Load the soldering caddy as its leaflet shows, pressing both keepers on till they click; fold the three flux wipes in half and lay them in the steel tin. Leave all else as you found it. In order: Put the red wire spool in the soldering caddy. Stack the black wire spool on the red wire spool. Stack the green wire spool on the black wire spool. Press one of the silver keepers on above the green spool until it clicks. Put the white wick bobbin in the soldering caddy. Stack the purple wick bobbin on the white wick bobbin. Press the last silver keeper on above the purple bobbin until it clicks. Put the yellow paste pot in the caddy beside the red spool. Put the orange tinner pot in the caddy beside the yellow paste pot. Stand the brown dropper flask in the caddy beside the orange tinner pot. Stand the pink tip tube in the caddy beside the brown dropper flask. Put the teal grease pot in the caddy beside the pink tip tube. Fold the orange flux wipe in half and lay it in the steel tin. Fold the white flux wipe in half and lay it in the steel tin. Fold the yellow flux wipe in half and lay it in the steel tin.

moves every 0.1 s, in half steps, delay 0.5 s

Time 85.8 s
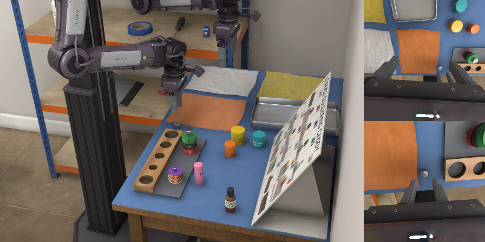C533 R486727621500600500471500404034e416650568 L529686632500600500463500407110e462652688

R498508502
R500516500
R500524500
R498532502
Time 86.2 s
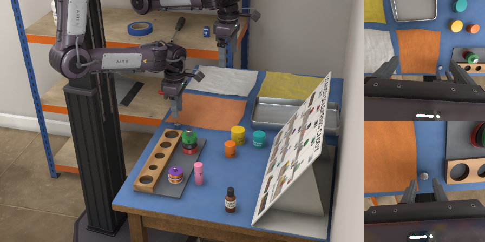C533 R486730621500600500471500404034e417650568 L529686632500600500463500407110e462652688

R498536502
R500534500e518504501
R498528500
R498520500
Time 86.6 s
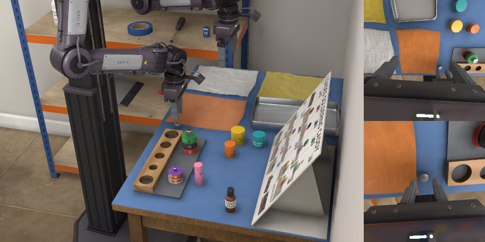C533 R486733621500600500471500404034e418650568 L529686632500600500463500407110e462652688

R498512502
R498504500
hold
R500498500500500500466
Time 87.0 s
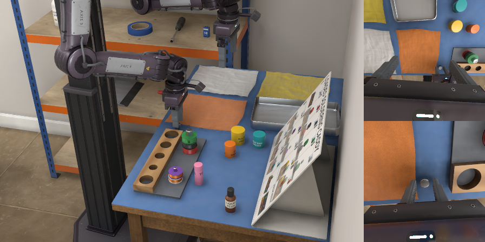C533 R486740621500600500471500404034e420651569 L529686632500600500463500407110e462652688

hold
hold
hold
hold
hold
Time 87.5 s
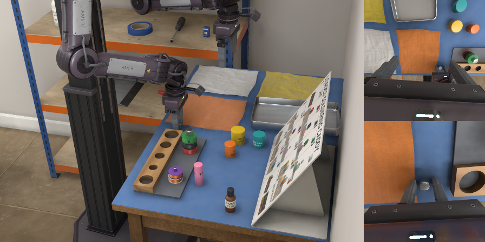C533 R486743621500600500471500404034e422651569 L529686632500600500463500407110e462652688

hold
hold
R498494500
R498484500
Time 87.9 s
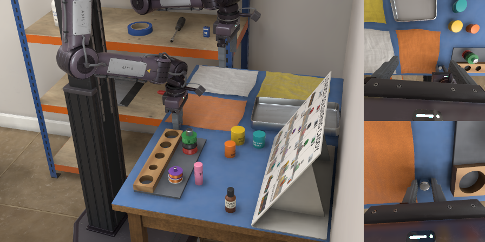C533 R486743621500600500471500404022e422651569 L529686632500600500463500407110e462652688

R498472500
R498460500
R498444500
R496432500
R498428500
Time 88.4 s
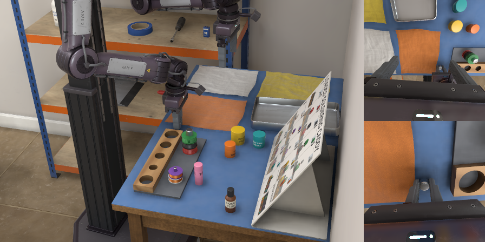C533 R486742621500600500471500404020e421651569 L529686632500600500463500407110e462652688

R498430498
R499444482
R498462464
R497482446
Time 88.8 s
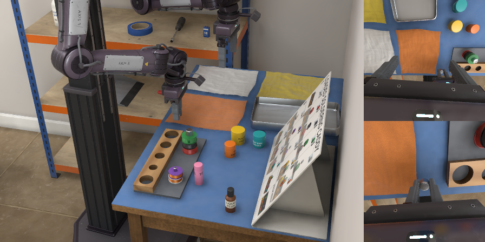C533 R486731621500600500471500404020e418650568 L529686632500600500463500407110e462652688

R497496432
R498500426
R498500426
R501500428
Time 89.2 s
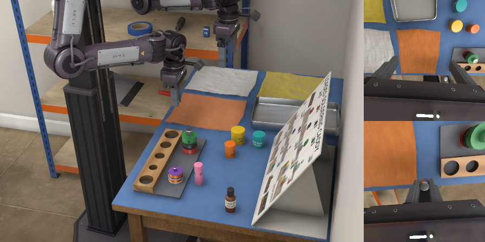C533 R486719619500600500471500404020e414649567 L529686632500600500463500407110e462652688

R501500428
R498498426
R498498426
R498500426
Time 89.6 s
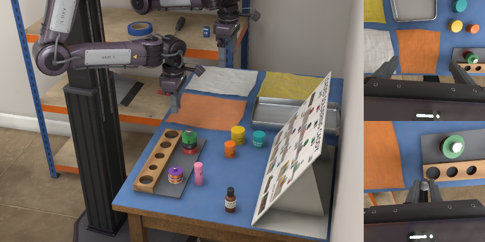C533 R486717603500600500471500404020e405647568 L529686632500600500463500407110e462652688

R498500426
R499498428
R499498428
R498498426
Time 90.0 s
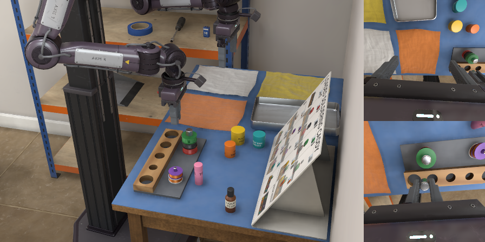C533 R486717587500600500471500404020e399645575 L529686632500600500463500407110e462652688

R498500426
R499500428
R499502432
R500518448
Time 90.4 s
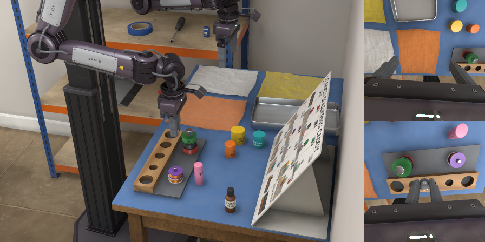C533 R486717570500600500471501404020e399645584 L529686632500600500463500407110e462652688

R498534468
R497542486
R500540496e496502460
R498530500
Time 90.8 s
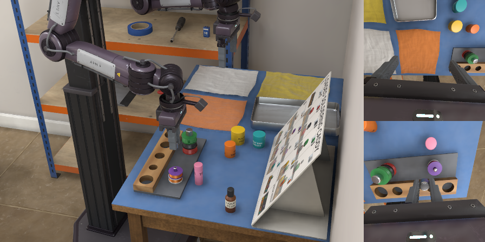C533 R486717554500600500471501404020e406648591 L529686632500600500463500407110e462652688

R498518502
R500508504
hold
hold
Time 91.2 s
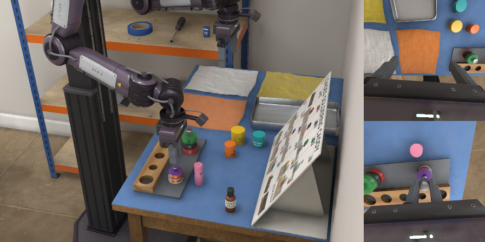C533 R485725548500600500471500404020e409649587 L529686632500600500463500407110e462652688

hold
R498500502
R496502502
hold
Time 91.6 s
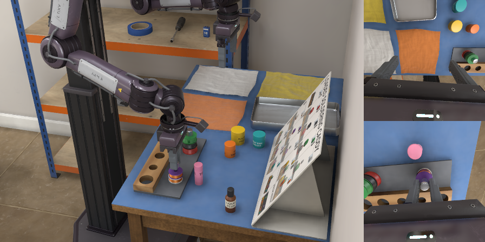C533 R486729547500600500471500404020e408649583 L529686632500600500463500407110e462652688

R498502502
R500504502
R500504500
R498504500
R498506502
